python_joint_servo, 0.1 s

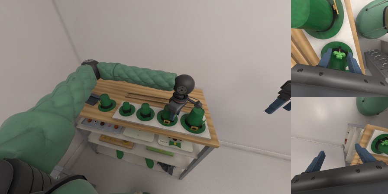R joints 93 82 -76 127 -80 103 -159, 551 -455 216, 0 0 -100, -42 91 0, 89. L joints 88 26 -88 127 87 -91 158, 528 -55 82, 2 -1 -100, -84 54 -3, 45. Torso joints 587. Base. Head 14 39. Camera 143 16 516, 74 19 -64, 25 -97 -1
right.servo_j([1.621, 1.435, -1.329, 2.215, -1.393, 1.797, -2.777])
right.gripper.move(0.089)
left.servo_j([1.539, 0.458, -1.544, 2.217, 1.522, -1.589, 2.762])
left.gripper.move(0.045)
torso.move(0.587)
base.move(0.000, 0.000, 0.000)
head.move(0.249, 0.687)

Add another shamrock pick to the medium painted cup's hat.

left.servo_j([1.540, 0.458, -1.543, 2.217, 1.523, -1.589, 2.763])
left.gripper.move(0.050)
head.move(0.251, 0.688)
